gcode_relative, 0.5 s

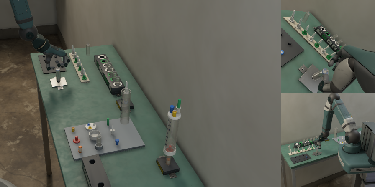R 284 -404 75, 0 0 -100, 46 -89 0, 15, tips 17 26 107, 17 68 107, 7 44 74. Base. Camera -1209 -820 980, 83 2 -56, 6 -100 6

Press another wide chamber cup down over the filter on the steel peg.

G91 G1 X-0.6 Y0.7 Z1.4 A0.2 B0.2 C-0.3 S8.4
M100 (thumb) 1.1 4.6 -0.6
M100 (index) 1.0 -4.8 0.1
